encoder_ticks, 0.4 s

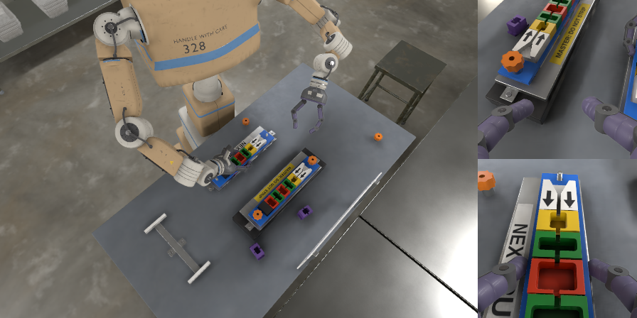R joints 54 19 -71 57 -63 23 101, 369 -35 24, -22 78 -58, 96 27 0, 52, tips 0 -34 146, 0 34 146. L joints 18 46 -19 117 -60 -21 152, 419 198 125, 49 -59 -64, -77 -64 0, 44, tips 0 31 146, 0 -30 147. Torso joints 584. Base. Camera 862 -329 1062, -42 24 -88, 49 87 0
2661,2261,1236,2691,1333,2305,3192,52,0,-34,146,0,34,146,2250,2572,1833,3382,1360,1812,3779,44,0,31,146,0,-30,147,584,0,0,2048

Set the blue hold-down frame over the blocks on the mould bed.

2651,2293,1284,2821,1308,2239,3265,68,0,-42,146,0,41,146,2250,2572,1833,3383,1360,1812,3780,44,0,31,146,0,-30,147,584,0,0,2048
